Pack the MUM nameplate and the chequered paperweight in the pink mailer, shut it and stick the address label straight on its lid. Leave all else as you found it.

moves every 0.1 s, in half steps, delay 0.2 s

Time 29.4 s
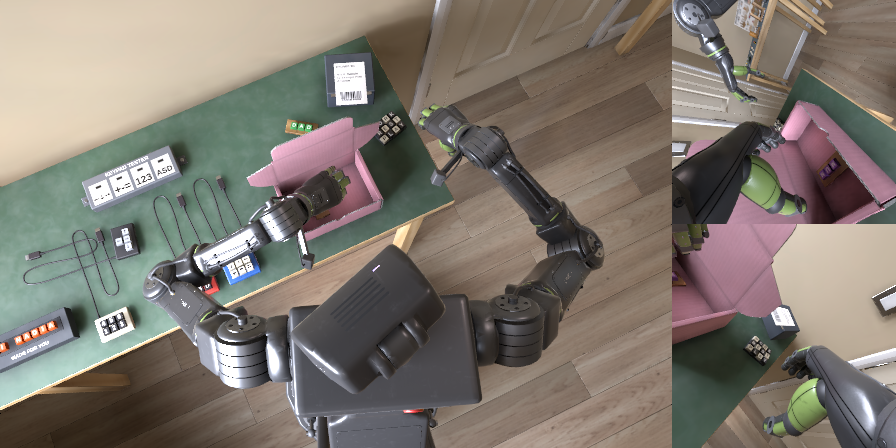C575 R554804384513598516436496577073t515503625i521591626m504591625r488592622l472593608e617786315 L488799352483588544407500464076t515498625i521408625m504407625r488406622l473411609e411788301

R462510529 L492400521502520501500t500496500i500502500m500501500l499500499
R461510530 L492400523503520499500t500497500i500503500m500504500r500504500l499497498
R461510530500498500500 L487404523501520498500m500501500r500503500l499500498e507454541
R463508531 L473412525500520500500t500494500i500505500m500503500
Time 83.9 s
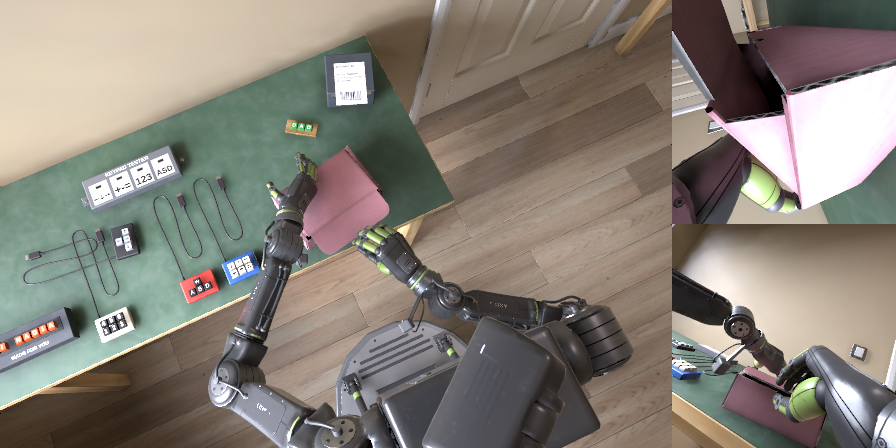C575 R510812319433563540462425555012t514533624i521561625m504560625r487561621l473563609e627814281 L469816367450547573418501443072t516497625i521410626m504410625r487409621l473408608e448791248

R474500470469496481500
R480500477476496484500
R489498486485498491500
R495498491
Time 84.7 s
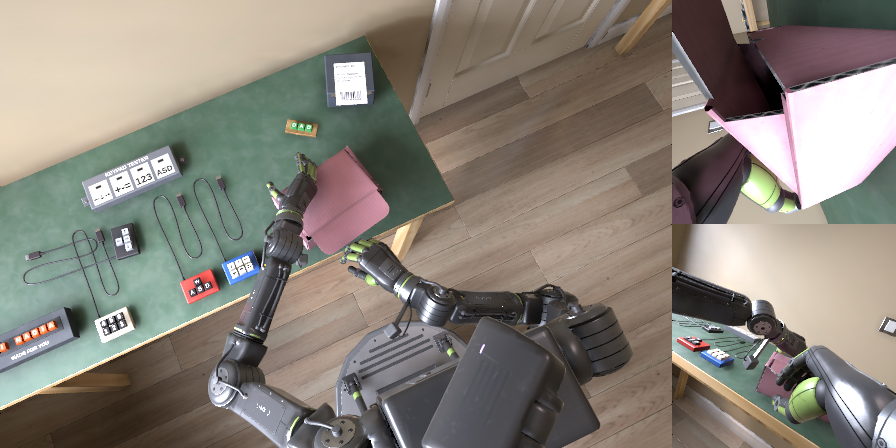C575 R504812312443579522452446569013t515533624i521561625m504560625r487561621l473563609e616815287 L469816367450547573418501443072t516497625i521410625m504410625r487409621l473408608e448791248

R497522516
R491516520 L501502498494502499500
R489504519 L501502498489502495500i501499499
R488496521 L500504500483500490500
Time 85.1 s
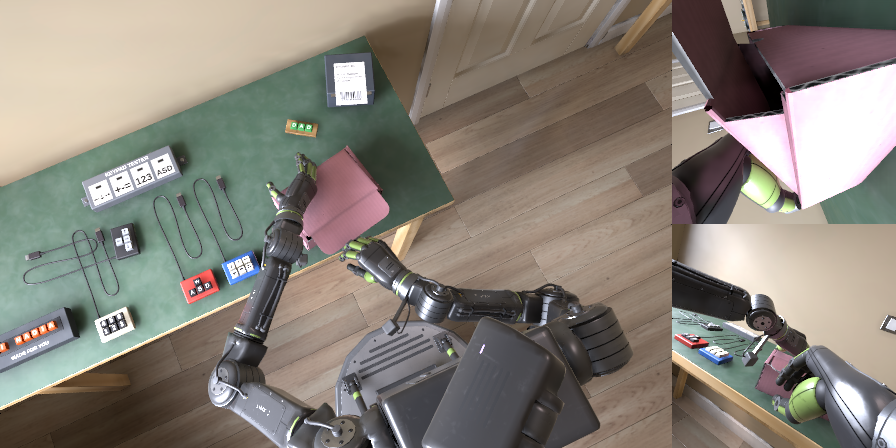C575 R503816315443579522452446569012t515533624i521561625m504558624r488560621l473563609e616815288 L469816367451549572418501443072t516497625i521410625m504410625r487409621l473408608e447790249

R490496522m500504501e488496525 L501504498477500487500
R485494526m500504502r500504501e485494528 L501502498477500487500
R484494530m500505502 L503502499478502485500
R481490531498500499500m500505502 L503500499478502485500i502499501
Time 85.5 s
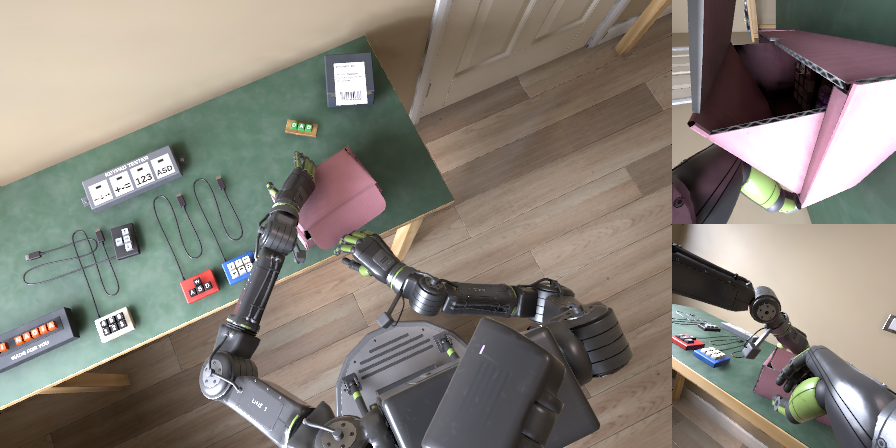C575 R499815320443579522452445569012t515533624i521561625m504558624r488559621l473563609e613814292 L469818367456564563418500443072t516497625i520409625m504410625r487409621l473408608e445784253

R481492531496500498500m500505502r499504502 L503500499479502488500
R482490529495500497500 L504500497486502491500
R483490527494500495500r499503501 L502500496493500497500i502501500
R483490527492500494500m499504501
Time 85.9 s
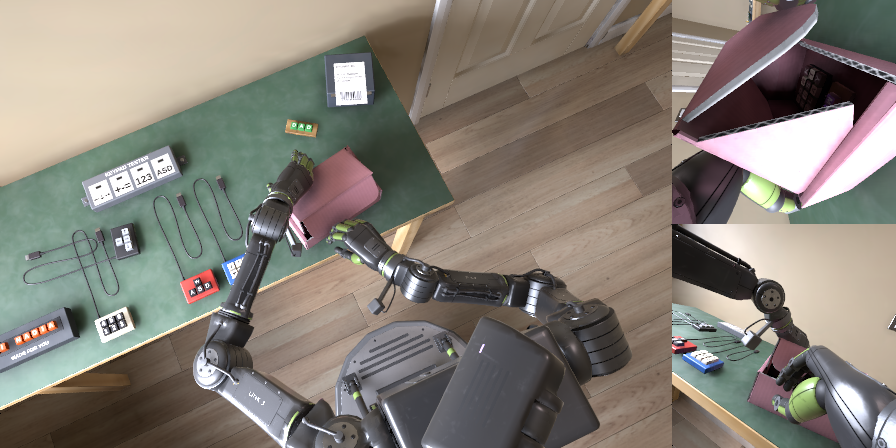C575 R496814325444580520451448570013t515533624i521561625m504561626r488562622l473563609e608813297 L469819368463575555418501443072t516497625i521409625m504410625r487409621l473408608e443779257

R483494527492500494500
R483498527494500495500 L504500497500502500500i502501500
R485502526494500495500
R492500516m500502500r500501500
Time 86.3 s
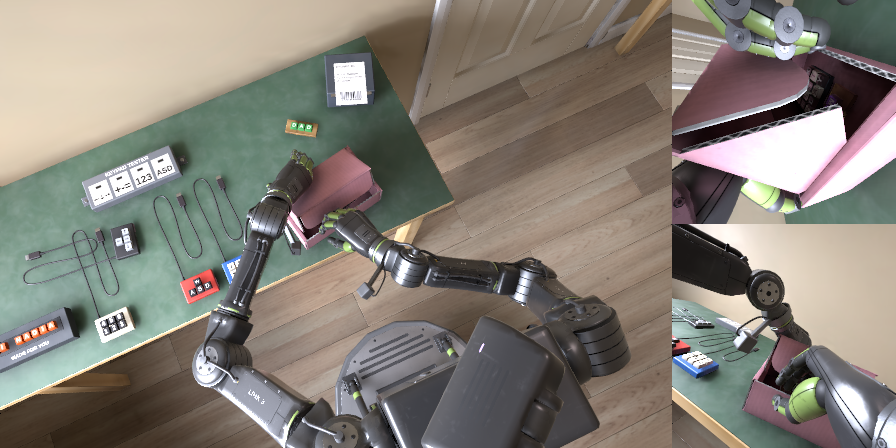C575 R492814331448584516449454573013t515533624i521561625m504562626r487562622l473563609e602811302 L469819368463576554418501443072t515497625i521409625m504410625r487409621l473408608e443778258

Lt499500499
Rr500499499
Rr500498499 Li501501501
Rm500502500 L503500495501502503500t500501500
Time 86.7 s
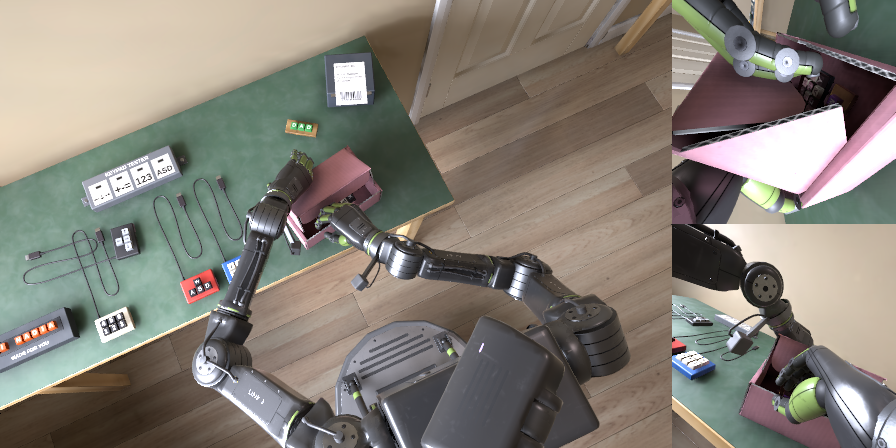C575 R491814333449585514448456573013t515533624i521561625m504561625r487562622l473563609e601810304 L469819368463576554418501443071t515496624i522410625m504410625r487409621l473408608e443778258

R502500496506500505500 L503500495506502507500
R503502495511502510500m500502500 L503500495513500510500
R503500493m500502501e507506490 L503500493518500513500i501501500
R503498495e502500501 L503500493523502517500
R504498495e502500501 L503502495526502521500t501500501
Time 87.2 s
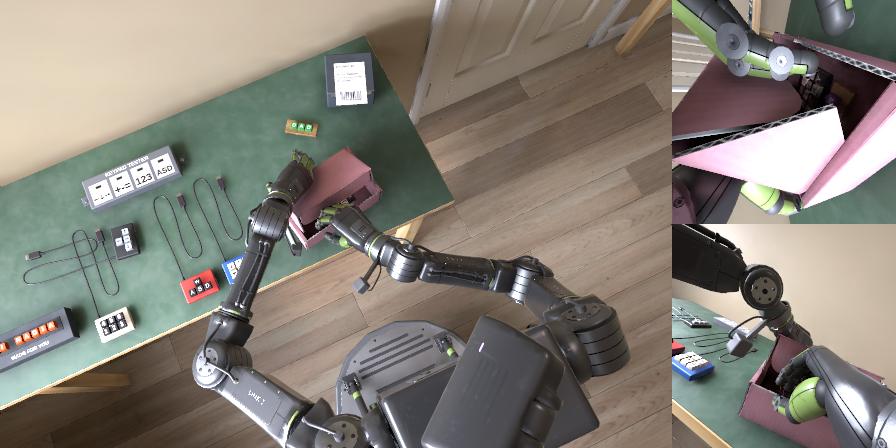C575 R491815332445582519451450572012t515533624i521561625m504560625r487561621l473563609e602811301 L469818368459569560418501443073t514497624i521410626m504410625r487409621l473408608e443781255

R504496495e503500499 L505504494529500523500
R504496495m500504501e503500499 L506506492530500521500t502499501
R504496495e502500501 L506510492525500518500
Rm500507502r500501501e498498504 L506512492516500512500t502495501i499501500m500501501
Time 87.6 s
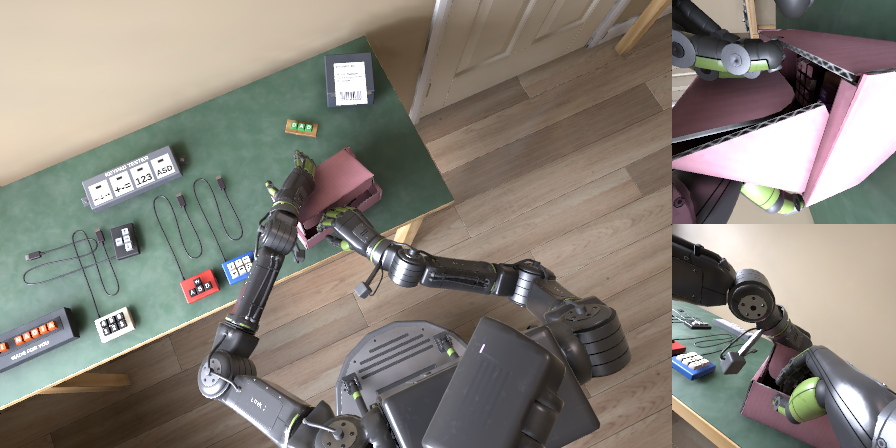C575 R492815331445581519451450572011t515533624i521561625m504558625r487561621l473563609e603812300 L469816368452553570418500443073t513498625i522410626m504410625r487409621l473408608e446788250

Lt502488500i499505500m500504500
Rm500508502 Lt502480499i499510500m500506500
Rr500503501 Lt502482499i499510500
R499490502m499509502 Lt502495500i500502500m499500500
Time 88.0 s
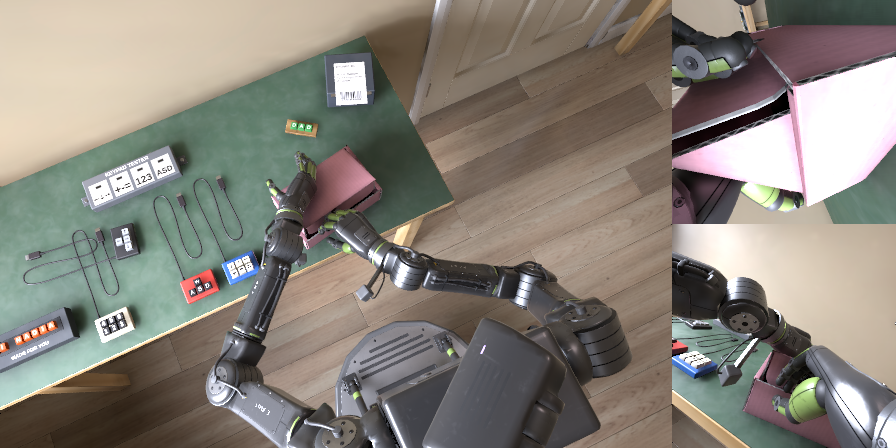C575 R492815330445581519451450572011t515533624i521561625m504558625r487559621l473563609e604812299 L469815368449545574418500443062t514490625i521413626m504412625r487409621l473408608e447790249

R504470495 Lt501506500i500496500m500497500
R514450493501500498500m499509502 Lt501510500i500494500
R526438521503502495500m500509502r500502500 Lt501509500i500494500m500497500
R534436554502502490500m500505501r500500499 Lt501507500
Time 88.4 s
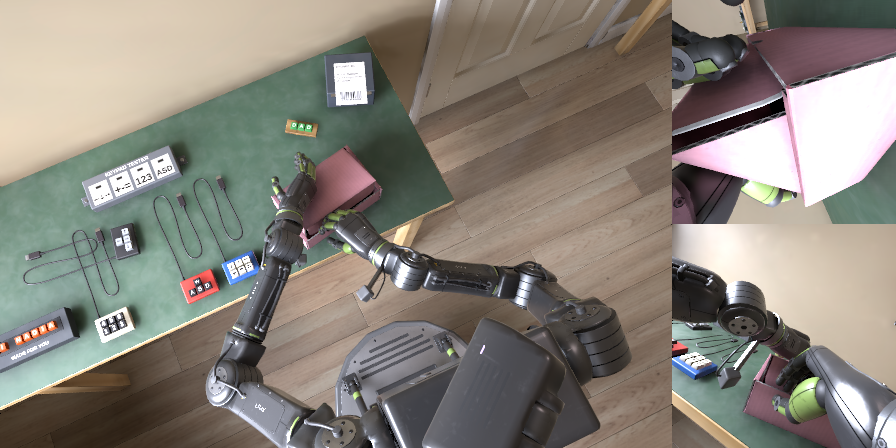C575 R493812329445581519451450572013t515533624i521561625m504560625r487561622l473563609e603812300 L469816367449545574417500444052t514483624i520418626m504413625r487409621l473408608e448791248

R536440570501502489500m501496499e509458570 Lt500506500i502495499
R529448574502502492500m500494499r500499500e509456566 Lt500505500m500499500
R506476567501502494500m500494499
R483510554
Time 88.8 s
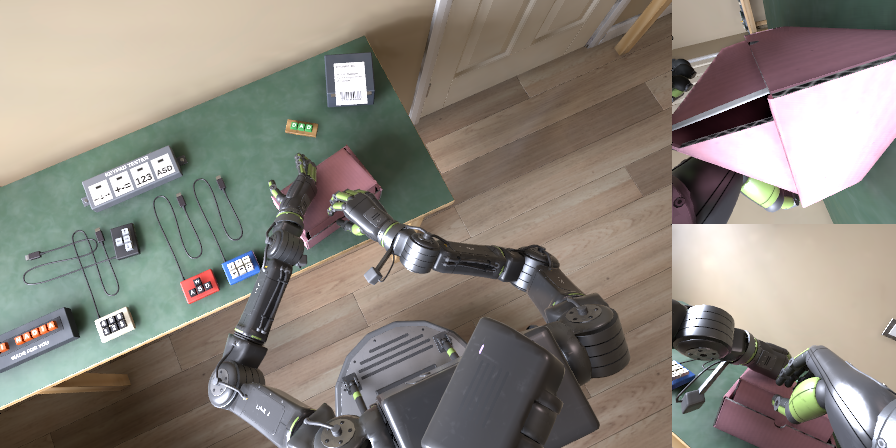C575 R500799341451584522450452572015t515533624i521561625m504565626r487562621l473563609e605804314 L469816367449544574418500443064t514492624i520415626m504411625r487409621l473408608e448792248

R485536528 L501506498496500498500t501502500i501497500
R498554504502500501500 L501506498488500492500
R509560491 L501504498483500490500
R510554489 L502502501479500488500
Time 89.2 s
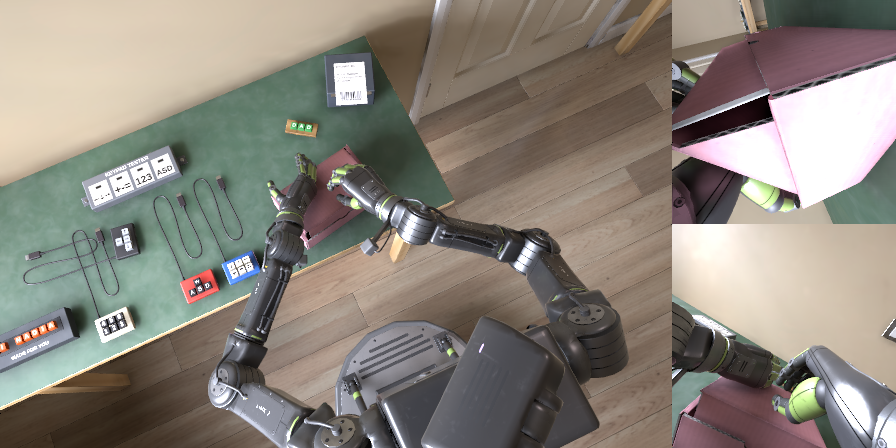C575 R498803351453586522449454572013t515533624i521561625m504561626r487561622l473563609e604803314 L469816367450546573418501443067t515494624i519413625m504411625r487409621l473408608e447790249

R507544494 L502502501479500488500t500502500i502497500m500499500
R503534499t499498501 L500500500481500489500i503496500
R501518498 L500500500488500492500
Rt498497501
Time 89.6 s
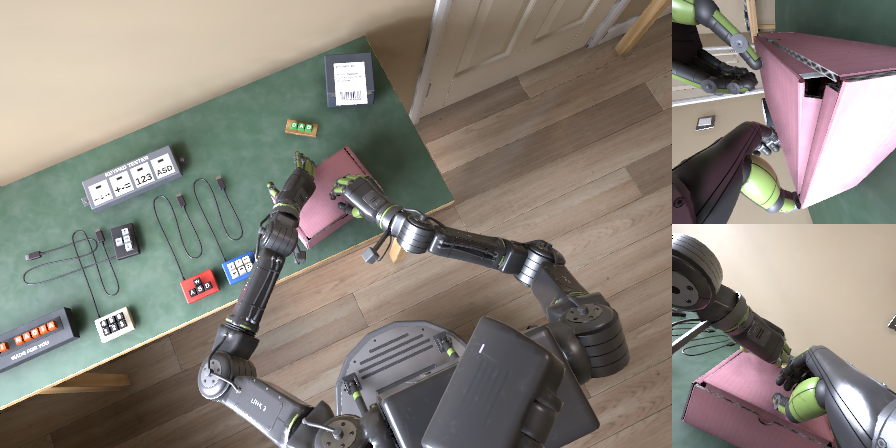C575 R499815349453585522449453572011t516534624i521561625m504561626r487561622l473563609e607807309 L469818367456563564418500443071t515496624i520411625m504410625r487409621l473408608e444783253

Li502498500
R502502501t498494502
hold
R502506501t498493502
R502510501
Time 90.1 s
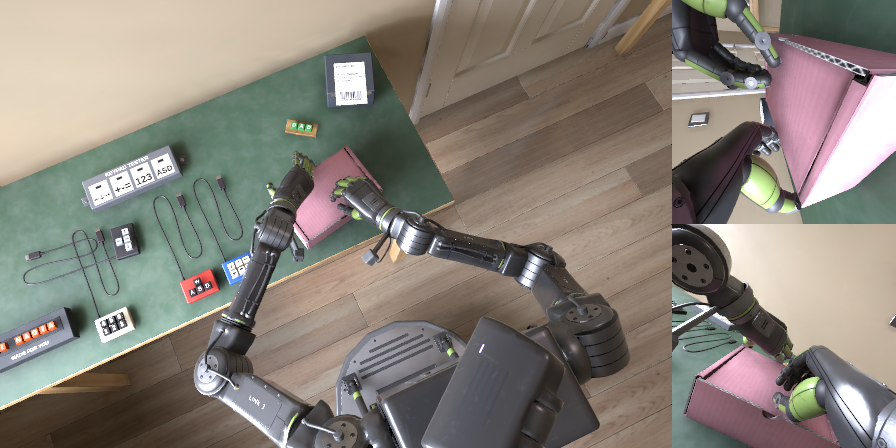C575 R499815349452585522449453572009t516536624i521561625m504561626r487561622l473563609e607807309 L469818367457565563418501443072t515497624i521409625m504410625r487409621l473408608e443782254

Rt498492501
R502510501 Li503499500
Rt498490502
hold
R502506501t497489502e502496505 L502498501
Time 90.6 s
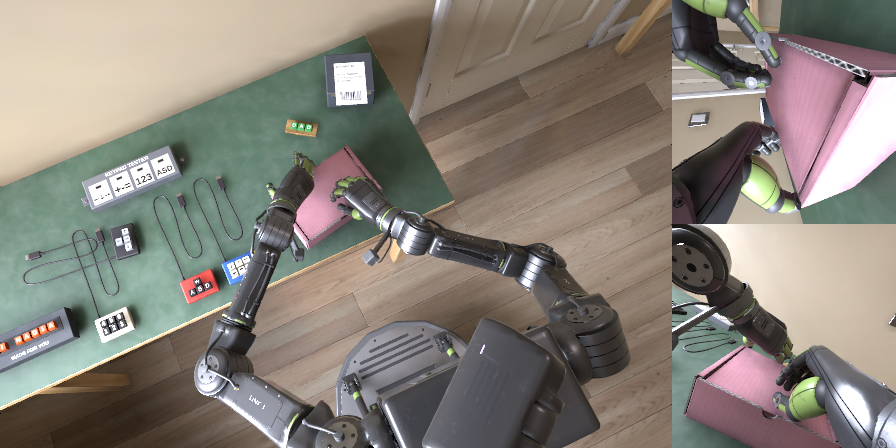C575 R499815349452585522449453572009t516536623i521561625m504561626r487561622l473563609e607807308 L469818367457565563418501443072t515497624i521409625m504410625r487409621l473408608e443782254

R502494501t497488502 L494488508493500497500
R502480501t497488502 L482472514487500494500i501500500
R503464499t497490502 L465446499491502496500
R502452496t499497501 L452434475495500497500i498501500e461448479
R501454494t501506499 L454438467499500497500
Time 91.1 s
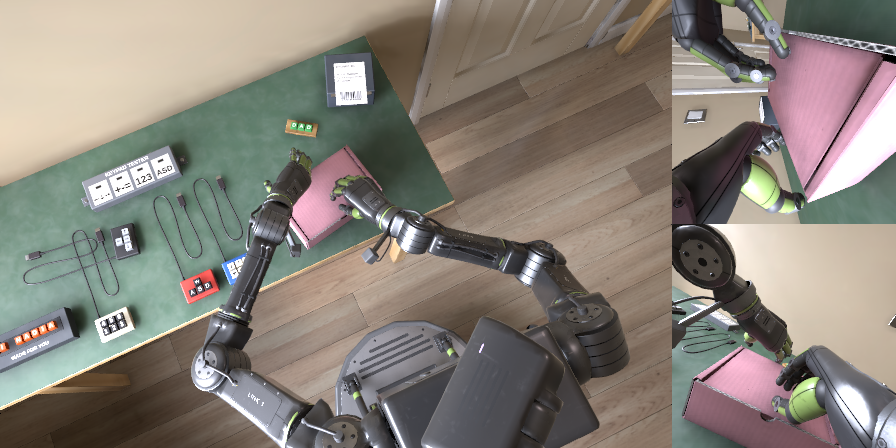C575 R499813350453585522449453572019t513527625i521561625m504561626r487561622l473563609e607805311 L466814369459570559418500443072t515497624i523409625m504410625r487409621l473408608e441775256

R500466496t502508499 L466456473
R501480498 L482476487
Rt501503499 L495490497
hold
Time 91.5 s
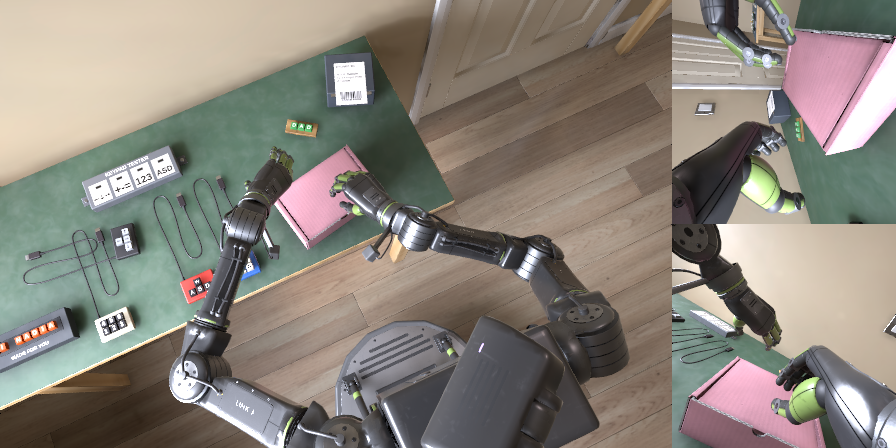C575 R499804349453585522449453572015t514531625i521561625m504561626r487561622l473563609e605804313 L457804363460571558417500444072t515497624i521409625m504410625r487409621l473408608e435769251

hold
hold
Rt500495501i500507501m500503500r500499499
Rt500482503i501521503m500514502r501489492l501495498
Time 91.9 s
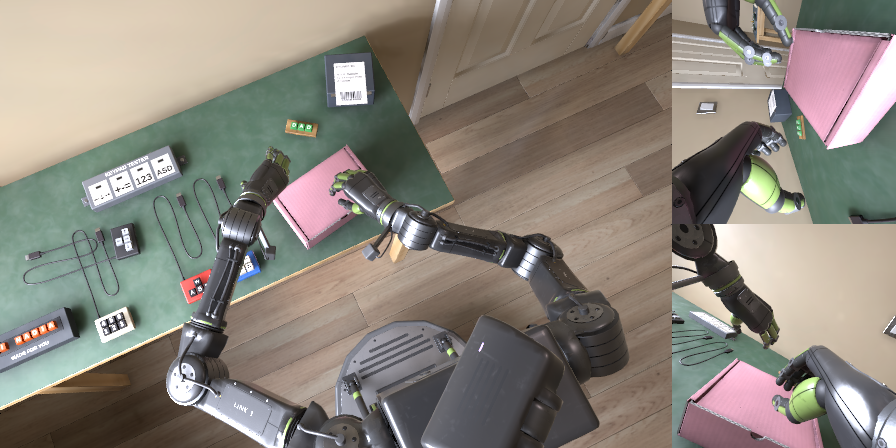C575 R499804349453585522449453572013t515533624i521561625m504561626r487561622l473563609e605804313 L456803363460571558418500443072t515497624i521409625m504410625r487409621l473408608e435769251

Rt500467502i502532502m501528503r502478474l506481487
Rt501463498i502533498m502532501r502480458l508474467
Rt501473496i502524496m502531498r501492459l504483458
Rr500500476l500496469
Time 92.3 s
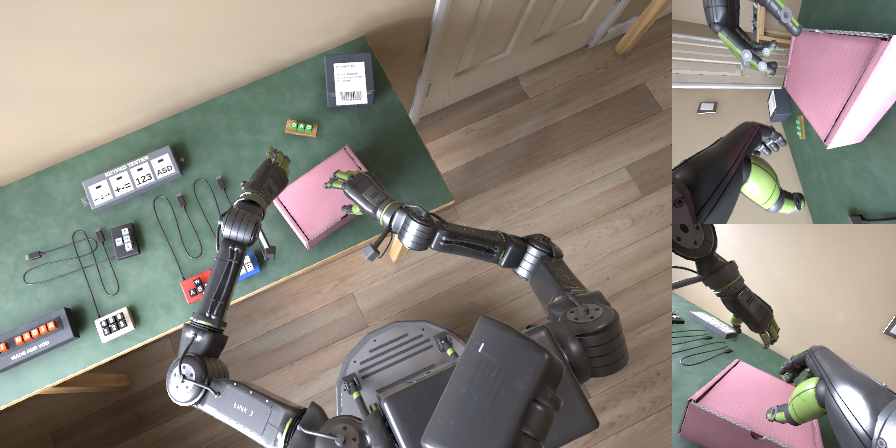C575 R499804349453585522449453572082t515497626i523596627m505592628r490538585l479539585e605804313 L456803363460571558418500443072t515497624i521409625m504410625r487409621l473408608e435769251

Rm501510498r500502489l499503485
R503498499l501500496 L503498499
R505498504500502500500t500505501i500495500m500495499r500501496l501500496 L504498497t500494500i500506500m500506500r500506500l500505501
R509496528505510498500t500511501i500489500m500488499 L502496492495500497500t500488500i500512500m500512500r500513500l500512501
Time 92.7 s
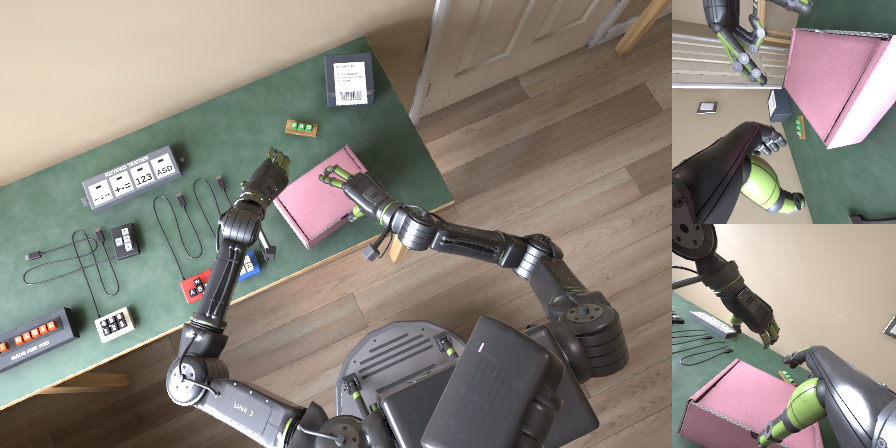C575 R499804349453585522449453572096t515489623i524603625m506606626r490540568l479539562e605804313 L456803363460571558418500443072t515497624i521410625m504410625r487410621l473408608e435769251

R512496554510518498500t500515501m500488500r500500499 L501492485488500492500i500512500m500512500r500512500l500513501
R517496577512526497500t499512500i500494498m500488500 L500490476483498485500t500490500i500512500m500512500r500512500l500511500
R520494593516534494500t499511500i500491499m500488500e475492510 L499488469475498482500t500491500i500505500m500505500r500505500l500504500
R520494598518536495500t500512500i500488500m500488500e467490513 L499486464472500480500t500498500i500505500m500505500r500505500l500503500
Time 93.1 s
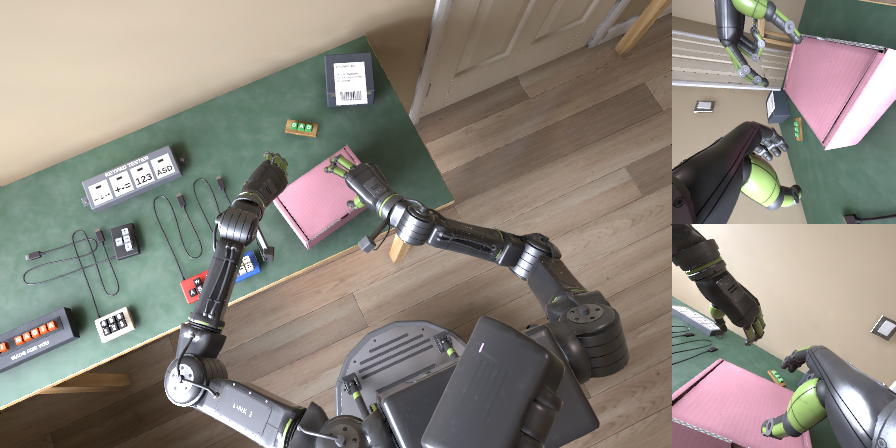C575 R501804361458584533458449575074t515503625i524592625m506592625r490540566l479539559e603803313 L456803360464578552418501443047t515485625i521423626m504423625r487423621l473422610e434767250

R518498597518536495500t500512500i500487500m500488500e464492510 L499488464473500478500t500497500i500503500m500503500l500502500
R516506598518536495500t500510500i500488500m500488500e455490507 L500488462473500478500t500497500m500501500
R511516598520536496500t500509500i500488500m500488500e446486506 L500488462473500478500t501484497i500508498m500504499
R504532595520538496500t500509500i500495500m500495500e434482504 L500488467475500482500t500494499i500504499m500502500
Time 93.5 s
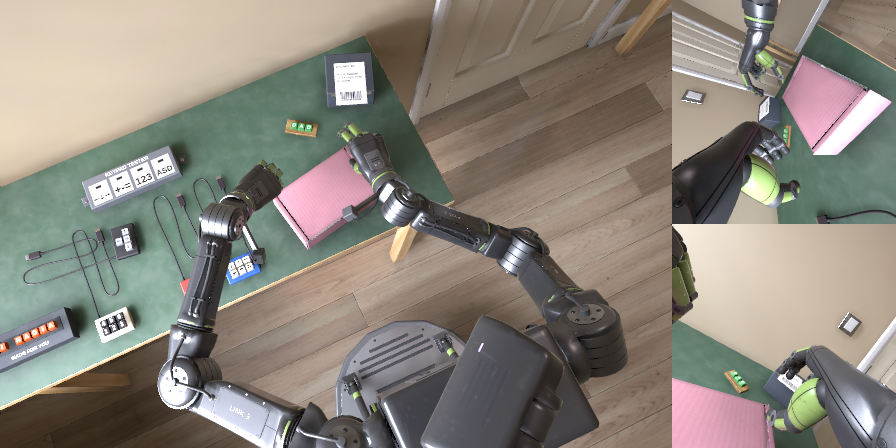C575 R505804384474580554476441577045t515517625i524577625m506577625r490540566l479539559e595801316 L456801351478591534418501443037t515480625i521428626m504428625r487428621l473426610e432763250

R498544585518536495500t500503500i500495500m500496500 L500490471477500483500t500502500i500499500m500500501
R495542566515528496500t500503500i500498500m500498500 L502492477482500487500m500499501
R495532548511520496500t501507498i500495499m500495499r500500499 L502492486488500492500m500499500
R499516526505512498500t500501500i500499500m500499500r501500500 L503494493
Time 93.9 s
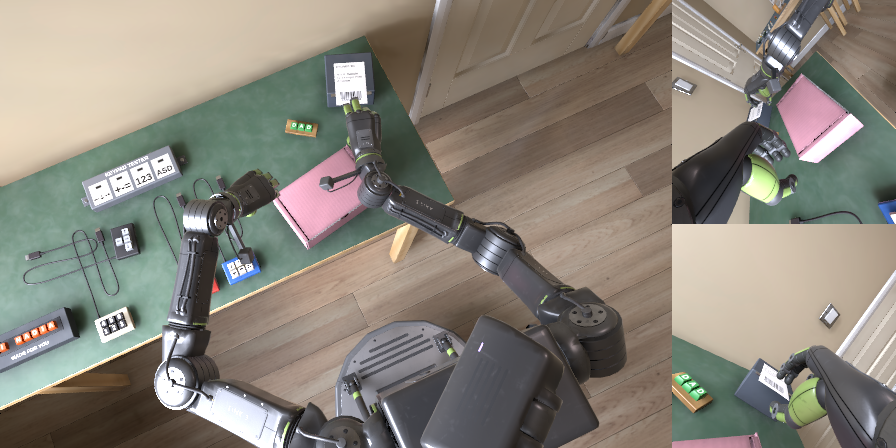C575 R506813403492573568493431572031t515523625i524569625m506569625r490540566l479539559e580797317 L456800345490598518418502443031t515476624i521430625m504429626r487428621l473426610e432761250

Rt500499500r501500500 L504496495498498499500
Rt500498501r500500501 L504498497
Rr499500500 L503498499500500500500
hold
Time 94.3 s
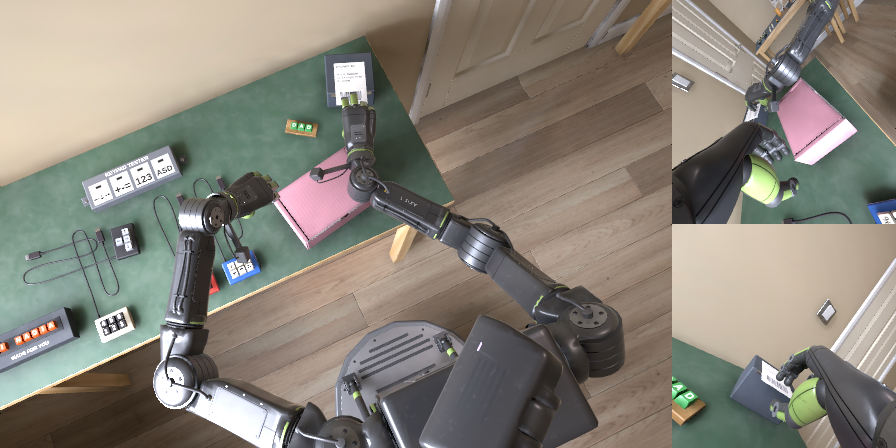C575 R505815407496571570496430571028t515525624i524568625m506568625r491540566l479539559e576794317 L456799343492598515419502442033t515477624i521429625m504429625r487428621l473426610e432761250

R502498501
R503498512
R504500524
R504500529
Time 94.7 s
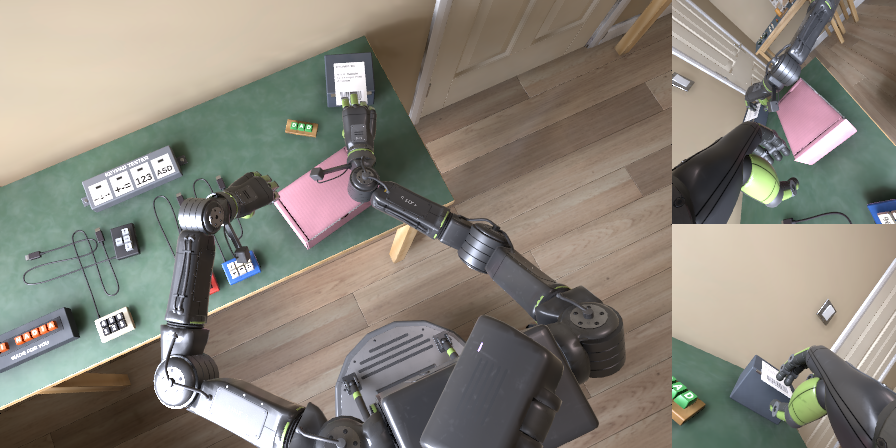C575 R505815408496571570496430571028t515525625i524568625m506568625r490540566l479539559e575794317 L456799344492598515418502442033t515477624i521429625m504429625r487428621l473426610e432761251

R502502528e487472518
R501500527502498501500e485468522
R502498523e486474516
R503498512500500500500
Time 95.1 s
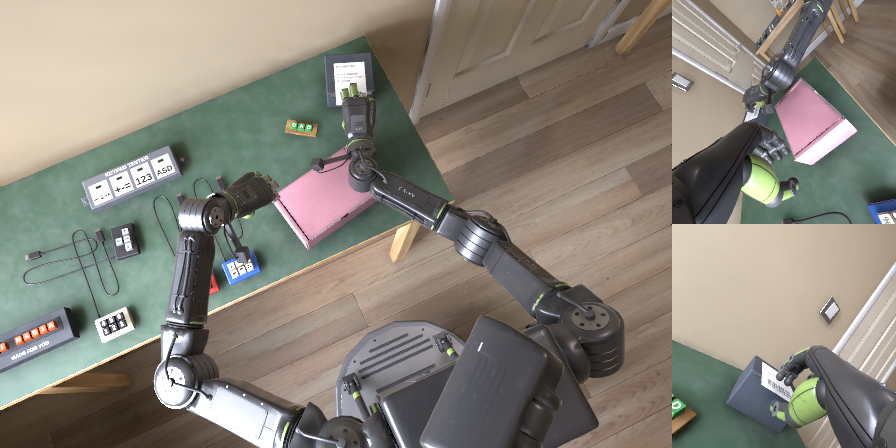C575 R505816415496571571496429571028t515525625i524568625m506568625r490540566l479539559e573788321 L456799344492598515418502442033t515477624i521429625m504429625r487428621l473426610e432761251

hold
R501496498
hold
hold
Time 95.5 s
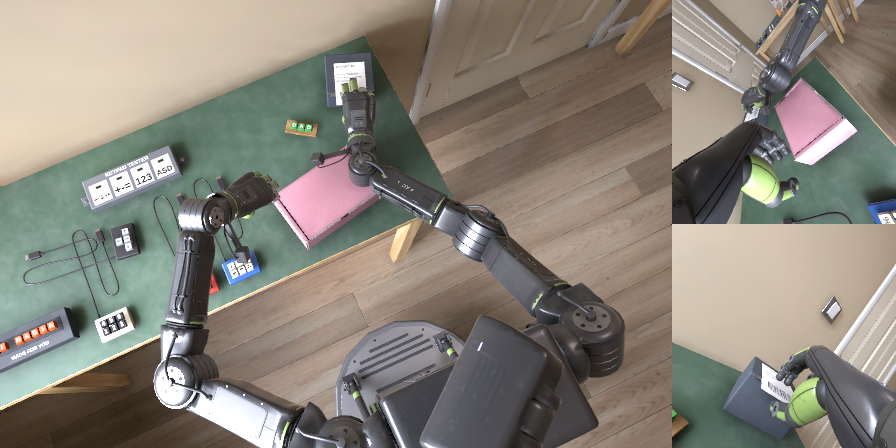C575 R505816417496571571496429571028t515525625i524568625m506568625r490540566l479539559e571787322 L456799344492598515418502442033t515477624i521429625m504429625r487428621l473426610e432761251

hold
hold
R505496498
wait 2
R504496497
hold
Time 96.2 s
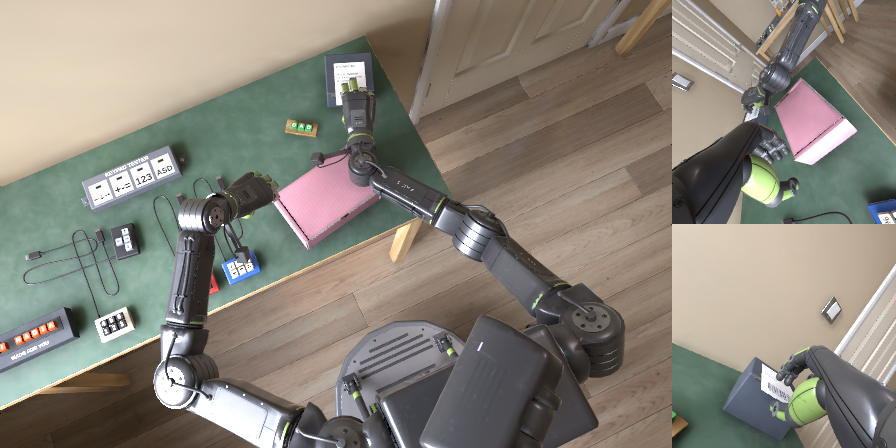C575 R505816417496571571496429571028t515525625i524568625m506568625r490540566l479539559e572787322 L456799344492598515418502442033t515477624i521429625m504429625r487428621l473426610e432761251

hold
Rt500506500i500495500m500495500
hold
Rt500506500i500495500m500495500
Rt500505500i500495500m500495500
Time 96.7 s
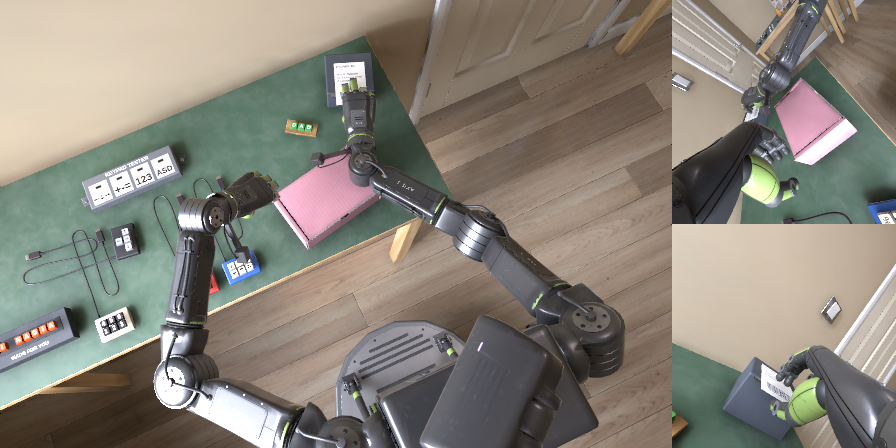C575 R505816417496571571496429571018t515530625i524564625m506564625r490540566l479539559e572787322 L456799344492598515418502442033t515477624i521429625m504429625r487428621l473426610e432761251

Rt500505500i500495500m500495500
Rt500505500i500495500m500495500
Rt500506500i500495500m500495500
Rt500506500i500495500m500495500
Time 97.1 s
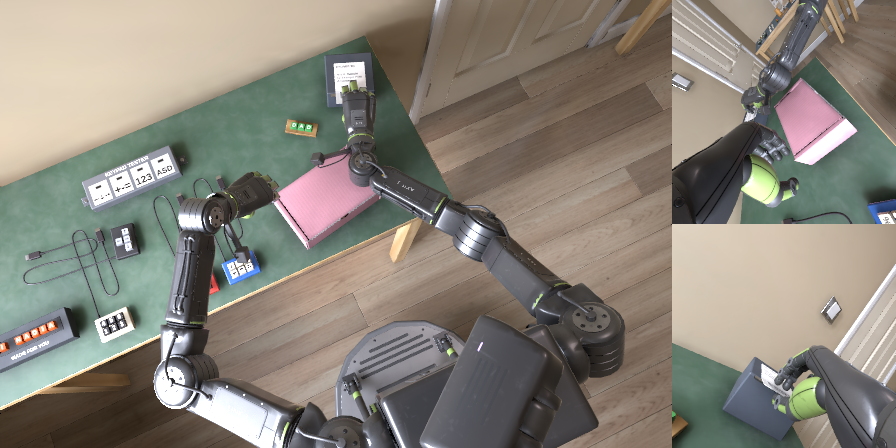C575 R505816417496571571496429571007t515536625i524558625m506558625r490540566l479539559e572787322 L456799344492598515418502442033t515477624i521429625m504429625r487428621l473426610e432761251

Rt500506500i500495500m500495500
Rt500503498i500498499m500499499
Rt500507497i499496498m500497498r500500498l500500499
Rt501511495i498494497m500494496r500500497l500500497
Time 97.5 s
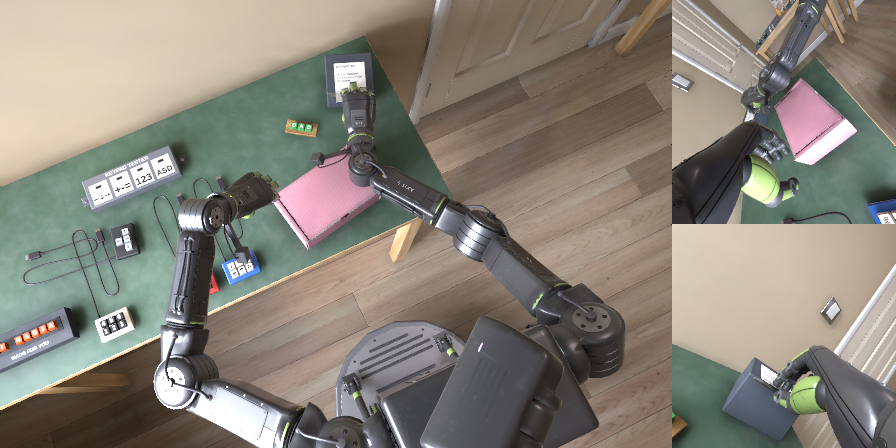C575 R505815417496571571496429570000t515540625i524556626m506556626r490540566l479539559e572787322 L456799344492598515418502442033t515477624i521429625m504429625r487428621l473426610e432761251

R504486497t501511496l501500497
R504462497m499494497r500500497
R502440496i499493498r500500497l501501498 L502498496
R504430495t501508497i499494498l500500498
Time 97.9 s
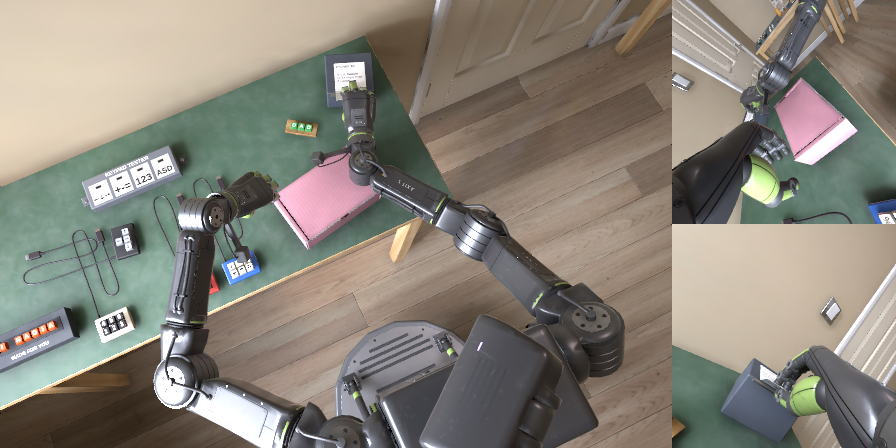C575 R505811417496571571496429571000t515543623i523554625m506555625r490540562l479539556e573787323 L456800344492598515418502442033t515477624i521429625m504429625r487428621l473426610e432761251

R506428492r500500497l500500498
R503430484l500500498
R504436469r500501497l500501498e514500507
R506444450
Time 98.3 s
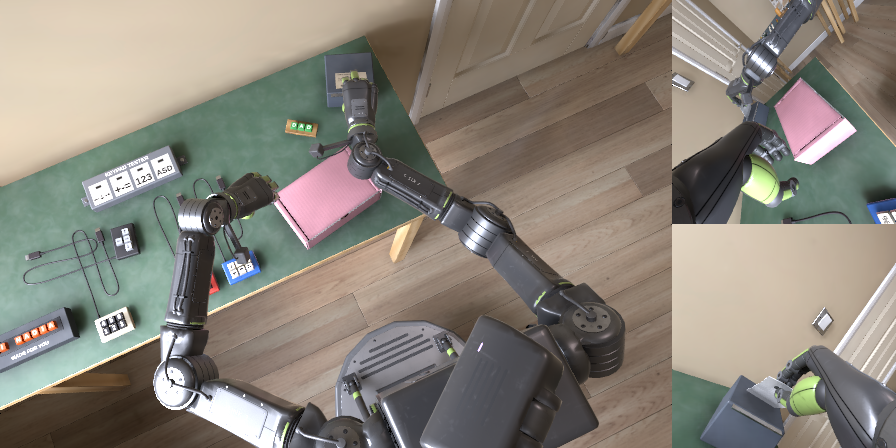C575 R505796414496571570496429571000t515543623i524554625m506554624r490540559l479540553e575786324 L456800343492598515418502442033t515477624i521429625m504429625r487428621l473426610e432761250

R501456432500494500500 L504496497
R494468420500486500500r500501499l500501499 L504496497500498500500
R485480409502478501500
R474492404500472500500
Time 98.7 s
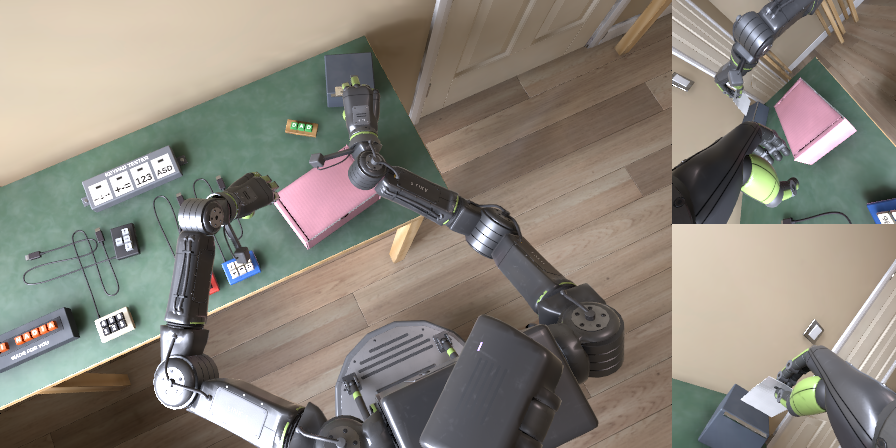C575 R505788401492571570492429571000t515543623i524554625m506554624r490541558l478541552e580791323 L456799343492598515419502442033t515477624i521429625m504429625r487428621l473426610e432761250

R471500402501466498500r500501499l500501499e529524485
R467502401500464500500e530520488
R469504401500464500500e526518488 L504498497
R468502403500464500500t501508497r499501499e521516488
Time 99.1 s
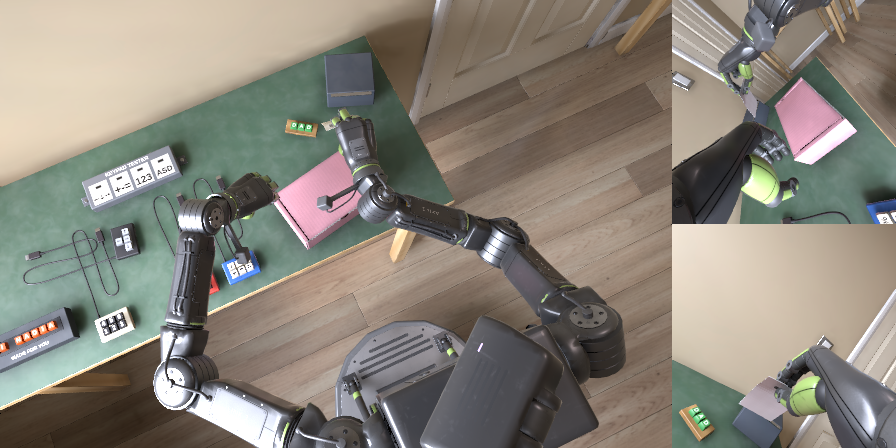C575 R496787376474571566473429566000t515543623i524554625m506554624r490542556l478542551e587797319 L456800343492599515419502442033t515477624i521429625m504429625r487428621l473426610e432761250

R472500414500468500500e515512492
R478500430500474500500e511508494
R486500456500484500500e506504496
R495500482499492502500
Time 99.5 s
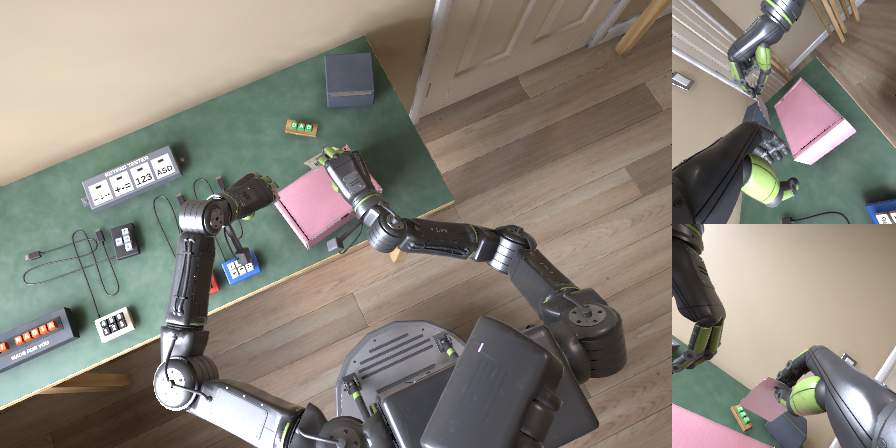C575 R490788360461571559460429559000t515543623i524554625m506554624r489542556l478542551e591800317 L456800343492599515419502442033t515477624i521429625m504429625r487428621l473426610e432761250

hold
R504498500
hold
hold
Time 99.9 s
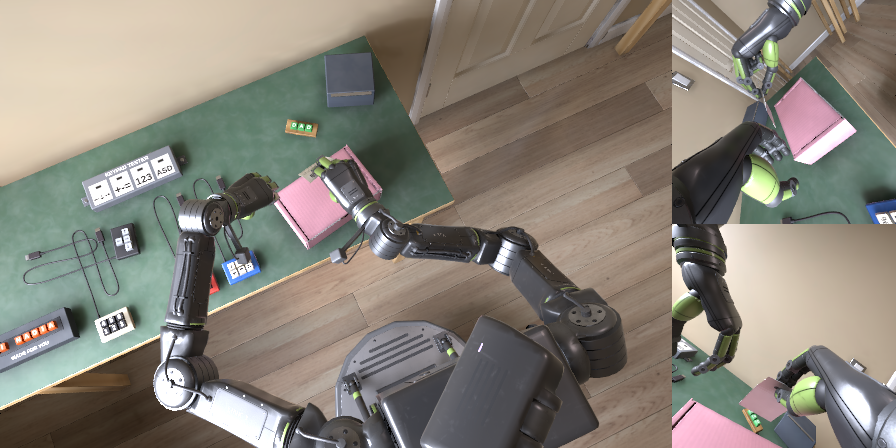C575 R489788358458571557459429557000t515543623i524554625m506554624r489543556l478542551e591800316 L456800343492599515419502442033t515477624i521429625m504429625r487428621l473426610e432761250

R504516497
R503534493
R503538493500498500500
R504534495
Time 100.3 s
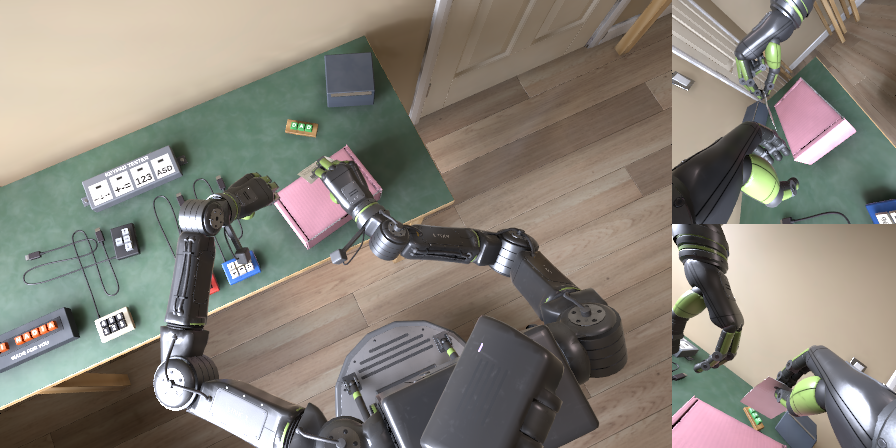C575 R489792357458571557459429557000t515543623i524554625m506554624r489543556l478542551e592802315 L456800343492599515419502442033t515477624i521429625m504429625r487428621l473426610e432761250

R505528494
R506524492
R510522489e511506494
R514522484i499494497r500501500 L504498500
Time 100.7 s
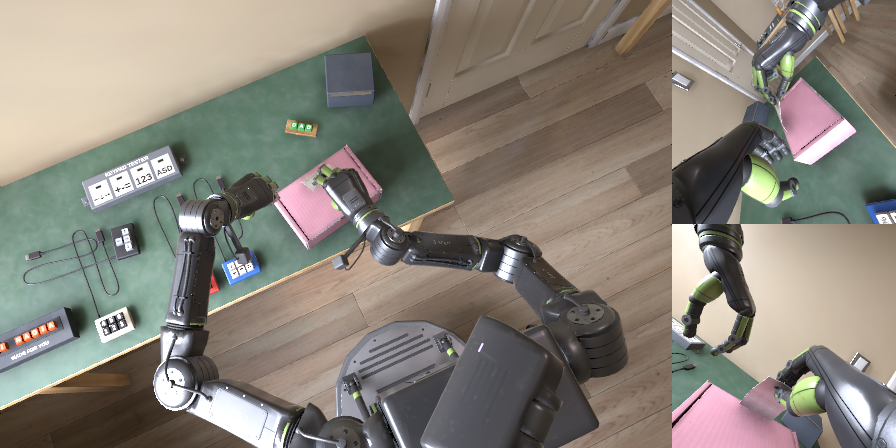C575 R490799356458571557458429557000t515542623i524554625m506554624r489543556l478542551e595804312 L456800343492599515419502442033t515477624i521429625m504429625r487428621l473426610e432761250

R516522481 L518502513
R515522483 L534506527
R513522486 L541508535
R512522488 L541510535
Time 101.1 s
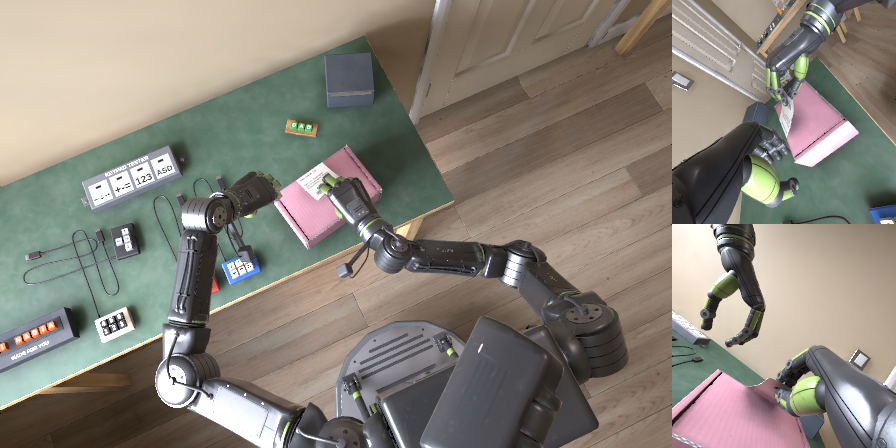C575 R493805352458571557458429557000t515543623i524553624m506554624r490543556l478542551e598806309 L460801347492599515419502442033t515477624i521429625m504429625r487428621l473426610e433762253

R511522485 L537510533
R509520486 L534506527
R506512492 L522502515
L509500504
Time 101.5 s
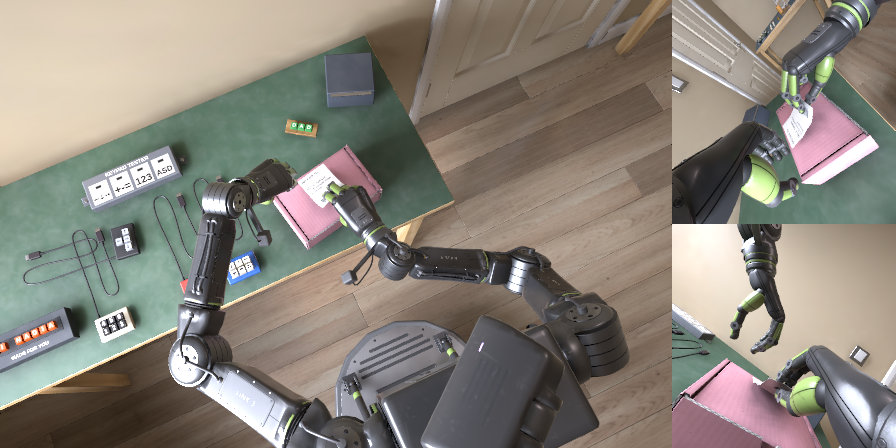C575 R495810349458571557458429557000t515543623i524553624m506554624r490543556l478542551e601809306 L468803354492599515419502442033t515477624i521429625m504429625r487428621l473426610e438763261

R503498499
hold
hold
hold
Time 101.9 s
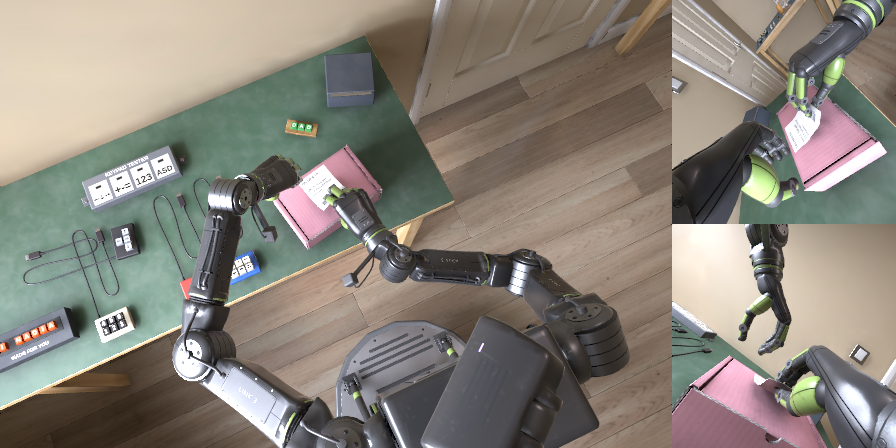C575 R495810349458571557458429557000t515543623i524553624m506554624r490543556l478542551e601809305 L468803354492598515419502442033t515477624i521429625m504429625r487428621l473426610e438763262

hold
R502498501
hold
hold
R503498499
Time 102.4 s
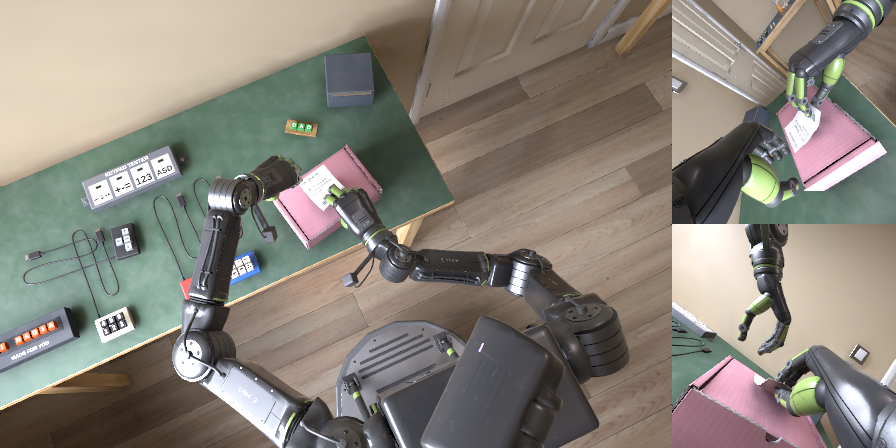C575 R495810350458571557458429557000t515543623i524553624m506554624r490543556l478542551e601809306 L468803354492598515419502442033t515477624i521429625m504429625r487428621l473426610e438763262

hold
L515498509e506494511
L538502527
L558508541
